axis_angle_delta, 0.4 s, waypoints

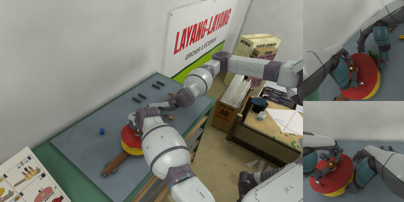R 757 116 915, 15 54 -83, 94 -34 -6, 100, tips 22 -2 153, 33 118 155, 9 118 154. L 782 205 927, 0 0 -100, -82 57 0, 14, tips 25 -34 133, 27 -80 135, 9 -56 86. Base. Camera 499 808 1677, 27 -73 -63, -92 -39 7

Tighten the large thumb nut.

right position: 0.0 0.0 0.0; gripper: 10.0; thumb: 0.0 0.0 0.0; index: 0.0 0.0 0.0; middle: 0.0 0.0 0.0
left position: 0.0 0.0 0.0; gripper: 0.0; thumb: -0.6 -0.9 -0.2; index: 0.5 0.9 -0.3; middle: 0.0 0.0 -0.1
base: 0.0 0.0 0.0
